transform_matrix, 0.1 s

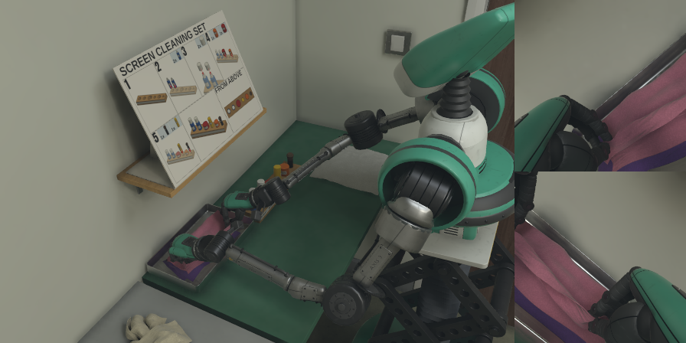R 594 146 38, 30 5 -95, 94 12 31, 0, tips 15 40 125, 24 47 125, 6 47 126, -10 43 56, -22 41 51. L 617 335 42, 31 -5 -95, -94 14 -31, 0, tips 16 -46 122, 24 -57 125, 6 -55 123, -10 -43 56, -22 -42 51. Base. Camera -90 1070 1029, 43 -70 -57, -87 -49 -5
right matrix: -0.130 0.944 0.302 0.594 0.992 0.121 0.047 0.146 0.007 0.305 -0.952 0.038; gripper: 0.000; thumb: 0.015 0.040 0.125; index: 0.024 0.047 0.125; middle: 0.006 0.047 0.126; ring: -0.010 0.043 0.056; little: -0.022 0.041 0.051
left matrix: -0.147 -0.941 0.306 0.617 -0.989 0.138 -0.053 0.335 0.008 -0.310 -0.951 0.042; gripper: 0.000; thumb: 0.016 -0.046 0.122; index: 0.024 -0.057 0.125; middle: 0.006 -0.055 0.123; ring: -0.010 -0.043 0.056; little: -0.022 -0.042 0.051
base: 0.000 0.000 0.000

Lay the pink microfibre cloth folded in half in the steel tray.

right matrix: -0.130 0.946 0.298 0.596 0.992 0.122 0.044 0.145 0.005 0.301 -0.954 0.036; thumb: 0.018 0.065 0.115; index: 0.020 0.037 0.120; middle: 0.004 0.038 0.119; little: -0.021 0.041 0.052
left matrix: -0.147 -0.942 0.301 0.621 -0.989 0.138 -0.052 0.336 0.008 -0.306 -0.952 0.041; thumb: 0.017 -0.058 0.116; index: 0.021 -0.048 0.122; middle: 0.005 -0.049 0.121; ring: -0.011 -0.043 0.056; little: -0.021 -0.041 0.051
